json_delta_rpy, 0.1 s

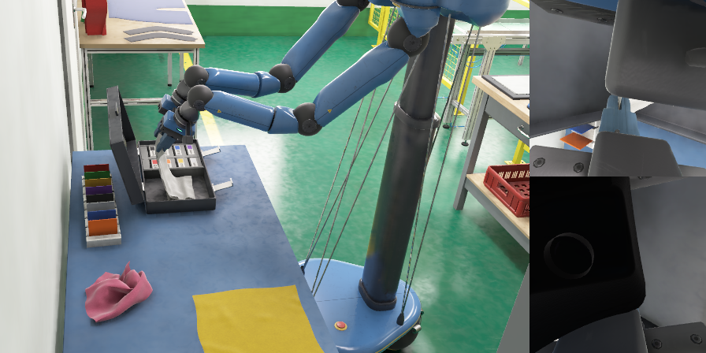R 737 -53 201, 50 -5 -86, 86 -1 50, 4. L 738 43 199, 48 -26 -84, -87 1 -49, 2. Base. Camera 887 1754 1102, -24 -83 -50, -97 23 8

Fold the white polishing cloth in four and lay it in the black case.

{"right": {"grip": 0.02}, "left": {"grip": 0.01}}
